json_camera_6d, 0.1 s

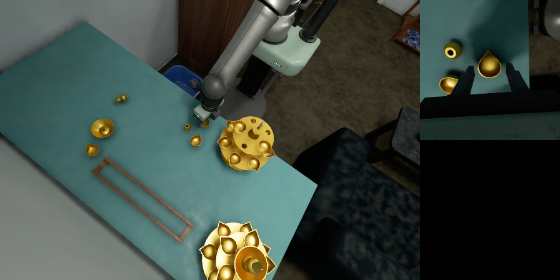R -19 -79 869, -15 38 91, 68 -64 37, 55. Camera 808, 15 -38 -91
{"arm": {"position": [-0.019, -0.079, 0.869], "rotation": [-0.722, -0.674, 0.158, 0.676, -0.636, 0.372], "gripper": 0.055}}

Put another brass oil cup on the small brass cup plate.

{"arm": {"position": [-0.022, -0.073, 0.881], "rotation": [-0.722, -0.674, 0.159, 0.676, -0.636, 0.374], "gripper": 0.055}}
